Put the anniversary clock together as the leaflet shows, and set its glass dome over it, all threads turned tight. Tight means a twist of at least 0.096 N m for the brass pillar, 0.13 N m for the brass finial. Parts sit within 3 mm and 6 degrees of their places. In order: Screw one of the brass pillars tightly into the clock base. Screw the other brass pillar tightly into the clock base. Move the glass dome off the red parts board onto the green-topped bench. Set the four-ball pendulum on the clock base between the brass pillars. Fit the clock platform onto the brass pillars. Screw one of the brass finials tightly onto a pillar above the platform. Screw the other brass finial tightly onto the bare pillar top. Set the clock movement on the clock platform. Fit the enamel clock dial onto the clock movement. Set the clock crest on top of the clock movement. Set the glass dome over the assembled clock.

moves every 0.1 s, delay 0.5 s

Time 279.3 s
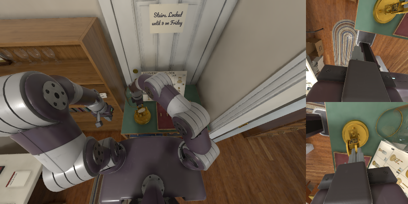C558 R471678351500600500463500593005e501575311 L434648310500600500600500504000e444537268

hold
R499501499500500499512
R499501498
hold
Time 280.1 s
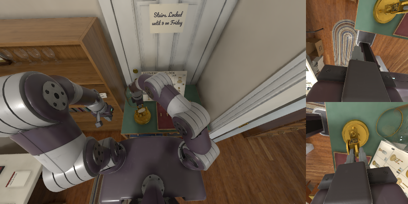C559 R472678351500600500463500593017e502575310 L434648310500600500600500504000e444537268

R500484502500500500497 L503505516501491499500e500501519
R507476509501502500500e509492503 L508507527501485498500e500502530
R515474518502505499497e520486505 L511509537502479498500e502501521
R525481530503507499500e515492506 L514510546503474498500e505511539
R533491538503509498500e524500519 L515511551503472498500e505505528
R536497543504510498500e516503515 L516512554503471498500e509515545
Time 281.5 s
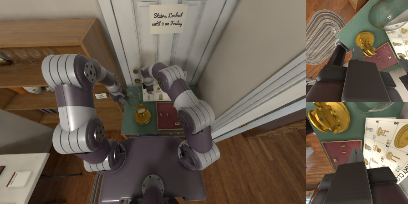C559 R495666379504600508484493599000e516574321 L447658352501600506567495574000e446550302

L511508540504477500500
R498500498 L508506529503483500500
L504504518502489501500
L501502508502494500500
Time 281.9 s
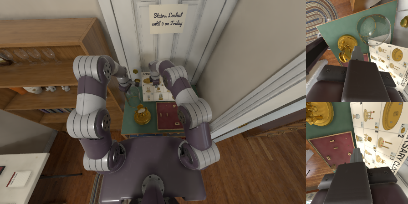C559 R506666392507599510494490599000e520578325 L452662372497600509535493593000e449558312

L500501502
L499501499501500500500
hold
hold
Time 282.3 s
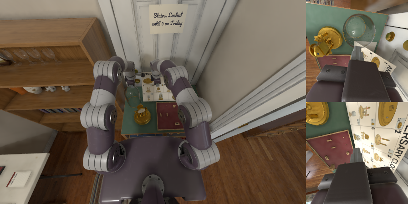C559 R508666393508599512495488599000e520579325 L458665390492599510501490599000e454572323

B500504500
B500515500
B500531500
B500544501
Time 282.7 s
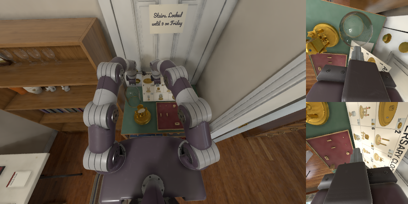C559 R508666394508599512495488599000e520579326 L458666392491599512497488599000e455573324

B500552500
B501554500
B501551500
B501540500
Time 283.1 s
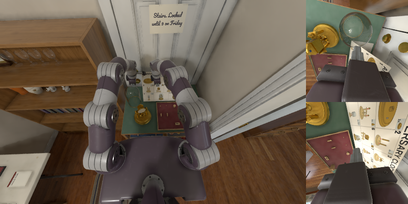C558 R505665394508599512495488599000e513580327 L456665393490599512497488599000e447573325

B501526499
hold
hold
hold
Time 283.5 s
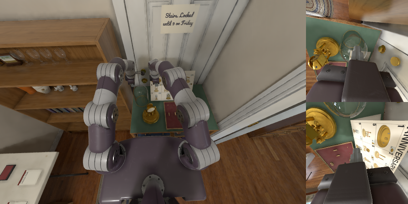C558 R505665396509599512495488599000e518581329 L456666394492599512497488599000e452574327

L496501499
hold
hold
hold
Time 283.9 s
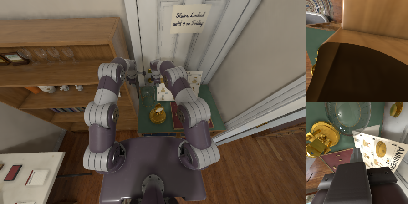C558 R508666395509599512495488599000e520581329 L458666394491599512497488599000e455574327

hold
hold
hold
R497508499 L499509498
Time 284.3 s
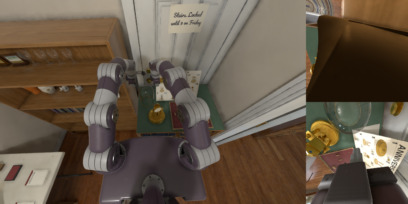C558 R505666395508599512495488599000e517581328 L456666394491599512497488599000e451574327

R496518500 L500518499
R497528500 L502528500
R498534501 L504535501
R499537501501500501500 L504537500
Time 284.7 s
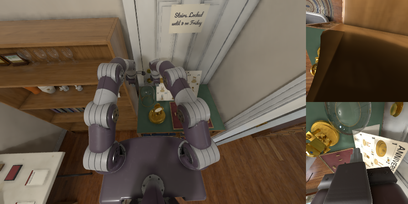C558 R506666395508599512495488599000e518581329 L457666394491599512497488599000e452574327

R498534500 L504534500
R497527499 L502528499
R497522499 L501523498
R496518499 L501518498
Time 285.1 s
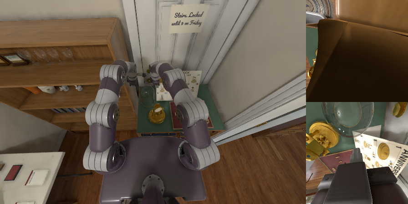C558 R506674396509599512495489599000e517588331 L458674394491599511497488599000e453581330

R496515499 L501515498
R495510499 L502510499
R494505500 L503506499
L502502499
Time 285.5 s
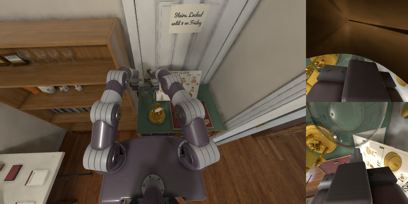C558 R505686396508599512495488599000e516594332 L459687394491599511497489599000e454588332

hold
hold
hold
R496500499 L500500498
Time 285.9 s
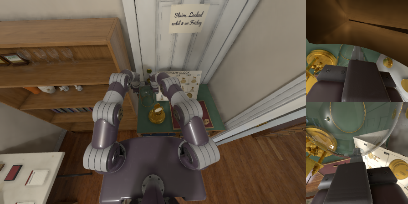C558 R504692396508599513495488599000e516599333 L461693395491599511497488599000e455593333

R494500499 L502500498
R492501499 L504500498
L505500499
L506500499
hold
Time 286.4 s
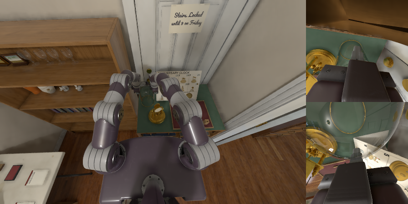C558 R503693396508599513496488599000e515600333 L461693395491599512497488599000e455593333

hold
hold
R492494499 L506494499
R492487499 L506487499
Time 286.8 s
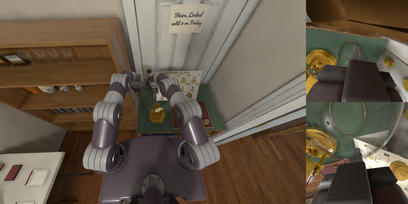C558 R503693396508599513496488599000e515600333 L461693395490599511497488599000e456593333

R491475500 L505475500
R492468498 L506467498
R493459495 L507460495
R495455491 L509455491
R497453488 L511453488
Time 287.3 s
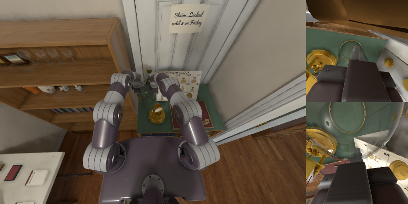C558 R504692395509599512496488599000e515600333 L462692394490599511497488599000e456593333

R499454485 L513453485
R500454483 L514454483
R500454482 L514455483
R500455482 L514455483
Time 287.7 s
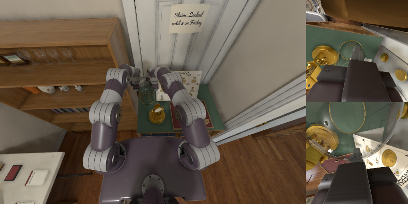C558 R504678394509599513496488599000e516590330 L462678393490599511497488599000e456583330

R500455482499500501500 L514455483
R501456480e517464480 L516456481e513488489
R503460477 L517459477
R506470469e514482486 L521468469e515472476
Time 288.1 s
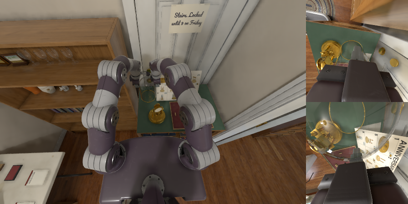C558 R507659389509599513496487599000e518573324 L465659387490599512497488599000e457568322

R510480462 L525480462
R512490457 L527491460
R512497457 L527497460500500497500
R509500463 L524500465
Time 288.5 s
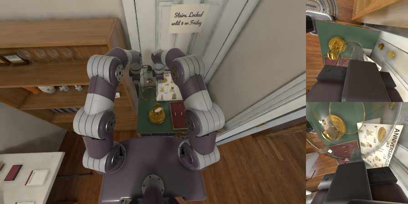C558 R511640381509599512496488599000e522558315 L469641380489599511497489599000e457556312

R505501470 L521500472
R501501478 L517500480
R497500485 L513499487
R494499491 L510498494
